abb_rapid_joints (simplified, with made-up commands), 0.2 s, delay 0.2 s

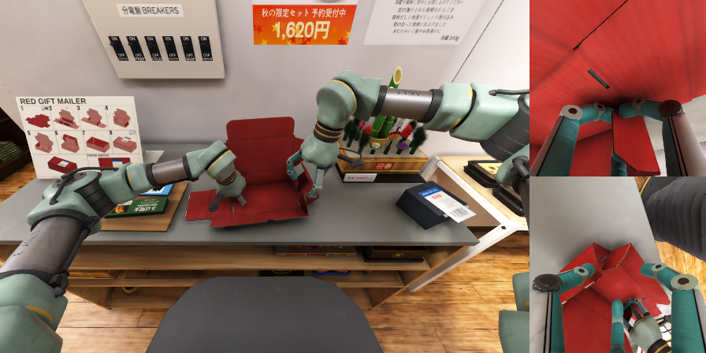R joints 107 34 -99 102 -102 97 96, 486 -120 133, 0 14 -99, -52 85 12, 70, tips 0 -45 147, 39 22 147, -34 19 143. L joints 77 30 -81 105 -150 102 136, 551 97 3, 34 -8 -94, -5 99 -10, 3, tips 0 11 130, 1 -8 131, -10 -3 133. Torso joints 255. Base. Head 0 42. Camera 108 0 498, 74 0 -67, 0 -100 0
T_ROB_R: MoveAbsJ [107.2,34.0,-98.7,102.2,-102.4,97.1,95.9], v10, fine, tool0;
T_ROB_R: g_MoveTo 69.5;
T_ROB_R: Set_thumb [0.0,-45.0,146.6];
T_ROB_R: Set_index [38.9,22.2,146.6];
T_ROB_R: Set_middle [-33.5,18.8,143.1];
T_ROB_L: MoveAbsJ [76.6,30.2,-81.3,105.5,-150.2,102.1,135.9], v10, fine, tool0;
T_ROB_L: g_MoveTo 3.3;
T_ROB_L: Set_thumb [0.0,10.8,130.4];
T_ROB_L: Set_index [0.9,-7.8,131.0];
T_ROB_L: Set_middle [-9.6,-3.5,132.6];
Set_torso [255.5];
Set_base [0.0,0.0,0.0];
Set_head [-0.1,41.9];

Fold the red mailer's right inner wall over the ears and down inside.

T_ROB_R: MoveAbsJ [109.7,34.7,-98.4,100.7,-100.9,99.8,92.9], v50, fine, tool0;
T_ROB_R: g_MoveTo 85.2;
T_ROB_R: Set_thumb [0.0,-50.3,146.3];
T_ROB_R: Set_index [44.1,25.3,146.2];
T_ROB_R: Set_middle [-43.6,25.1,146.1];
T_ROB_L: MoveAbsJ [75.5,30.1,-81.7,105.1,-150.5,101.1,135.9], v40, fine, tool0;
T_ROB_L: g_MoveTo 0.0;
T_ROB_L: Set_thumb [0.0,4.9,128.7];
T_ROB_L: Set_index [-0.5,0.3,126.4];
T_ROB_L: Set_middle [0.3,0.0,126.5];
Set_base [0.0,-0.1,0.0];
